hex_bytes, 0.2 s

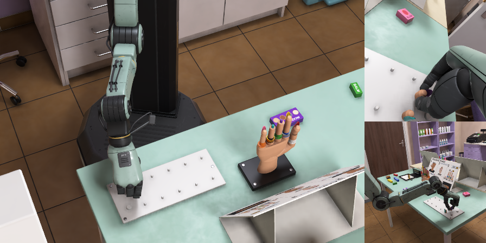R -117 1519 914, 1 100 0, 19 0 -98, 3, tips 19 40 148, 22 71 150, 9 53 77, -13 50 69. Base. Camera 1562, 1 79 61, 100 -1 0

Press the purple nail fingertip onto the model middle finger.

7F97FA8008067FAB13FFF80080080080080080080080D7F38008187FA800800800
